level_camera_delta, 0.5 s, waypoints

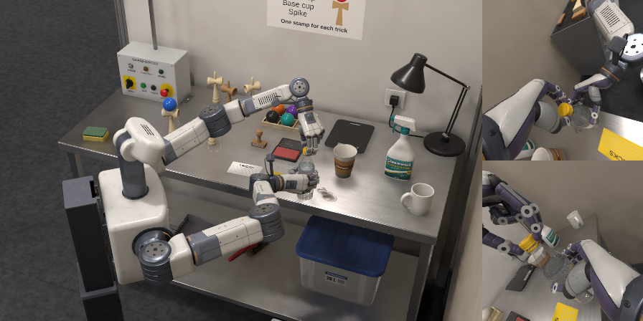R 213 1388 1820, 41 29 87, 91 0 -42, 53, tips 16 13 124, 22 80 125, 5 81 125, -12 81 122, -27 76 109. L 213 1289 1822, 1 100 0, -36 0 93, 24, tips 14 -27 124, 24 -66 125, 7 -66 125, -10 -43 56, -22 -42 51. Base. Camera 1504, -1 59 81, 100 2 0

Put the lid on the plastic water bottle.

R501503500500500501485t500539489i499478496m500487497r499496499l500500500 L501502501500441500516t501508500i500490500m500492500r500501504l500501503
